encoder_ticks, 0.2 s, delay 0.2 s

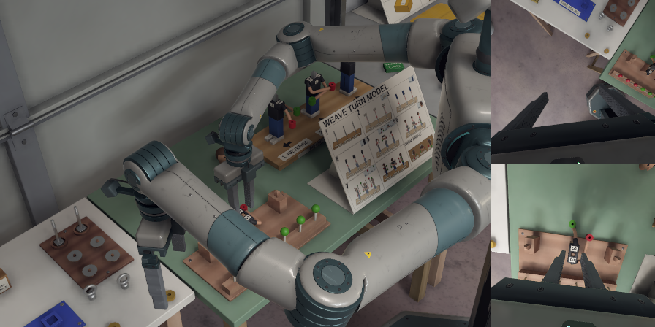R joints 78 21 -94 95 -102 83 113, 589 -44 97, 0 0 -100, -60 -80 0, 39. L joints 101 56 -84 87 -84 105 -147, 628 429 380, 0 0 -100, 0 -100 0, 128. Torso joints 781. Base. Camera 304 1227 1357, 16 -74 -65, -98 -17 -5
2933,2283,978,3133,884,2991,3333,39,3195,2682,1093,3043,1087,3244,373,128,781,0,0,2048

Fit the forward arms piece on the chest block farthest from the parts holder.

2921,2285,973,3132,870,2978,3333,39,3195,2682,1093,3043,1087,3244,373,128,781,0,0,2048
